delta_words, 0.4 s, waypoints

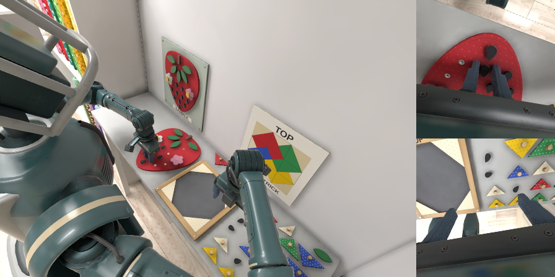R 122 574 301, 0 100 1, 72 0 -70, 110. L -187 719 592, 0 100 1, -72 -1 70, 23. Base. Camera 742, 7 70 71, 100 -9 0

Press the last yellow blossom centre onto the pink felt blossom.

R right 7 down 2 away 8 tipaway 1 tipright 1 close 40 L up 8 tipaway 0 B500500500
